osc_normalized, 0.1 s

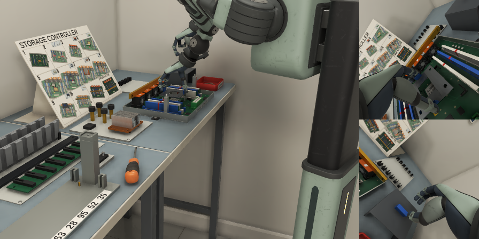R 672 -251 134, 1 0 -100, 94 35 1, 28, tips 12 19 104, 20 60 105, 5 59 105, -8 34 56. L 518 -29 55, -1 0 -100, -94 -34 1, 78, tips 13 6 105, 18 -85 106, 3 -84 106, -10 -81 102. Base. Camera -434 1052 481, 61 -71 -36, -75 -66 2

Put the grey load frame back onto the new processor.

[0.000, 0.000, 0.000, 0.000, 0.000, 0.000, 0.30, 0.000, 0.000, 0.000, 0.000, 0.000, 0.000, 0.000, 0.000, 0.000, 0.000, 0.000, 0.000, 0.000, 0.005, -0.013, -0.006, -0.011, -0.014, -0.58, 0.000, 0.000, 0.000, 0.000, 0.000, 0.000, 0.000, 0.000, 0.000, 0.000, 0.000, 0.000, 0.000, 0.000, 0.000]
